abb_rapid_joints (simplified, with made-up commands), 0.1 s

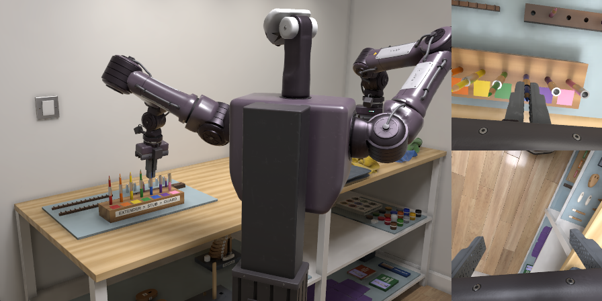R joints 141 25 -129 97 -72 43 153, 489 -151 278, 0 0 -100, 0 100 0, 110. L joints 36 125 -56 114 -61 11 -22, 273 581 133, 7 15 -99, 90 -44 0, 6. Torso joints 721. Base. Camera -1082 -291 621, 89 38 -24, 39 -92 0
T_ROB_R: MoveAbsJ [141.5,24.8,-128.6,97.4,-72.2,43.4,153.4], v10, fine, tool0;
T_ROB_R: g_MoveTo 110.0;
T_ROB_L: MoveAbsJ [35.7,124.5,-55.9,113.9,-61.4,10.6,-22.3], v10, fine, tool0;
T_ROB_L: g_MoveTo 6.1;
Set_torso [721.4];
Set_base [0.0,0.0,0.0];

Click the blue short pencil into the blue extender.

T_ROB_R: MoveAbsJ [141.6,24.8,-128.6,97.4,-72.3,43.5,153.4], v10, fine, tool0;
T_ROB_L: MoveAbsJ [35.7,124.7,-55.7,114.0,-61.7,11.1,-22.3], v20, fine, tool0;
T_ROB_L: g_MoveTo 20.1;
Set_base [0.1,0.0,0.0];
